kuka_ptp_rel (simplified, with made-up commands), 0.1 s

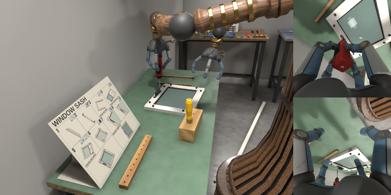R joints 89 81 -132 139 44 -54 -22, 408 -311 79, 23 20 -95, 6 97 22, 149, tips 0 -84 179, 85 0 179, 0 84 179, -84 0 179. L joints 7 76 -89 78 77 -88 70, 695 -124 190, -1 0 -100, -100 0 1, 35, tips 0 26 178, 27 -1 178, -1 -28 178, -28 0 178. Torso joints 466. Base. Camera 442 1147 653, 23 -86 -46, -97 -23 -6

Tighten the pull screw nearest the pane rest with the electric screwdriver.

R: PTP_REL {A1 0.00, A2 -0.03, A3 -0.02, A4 0.00, A5 -0.05, A6 -0.03, A7 0.02}
R: GRIP(149.3)
L: PTP_REL {A1 0.01, A2 -0.03, A3 0.14, A4 0.06, A5 -0.02, A6 -0.16, A7 0.66}
L: GRIP(19.8)
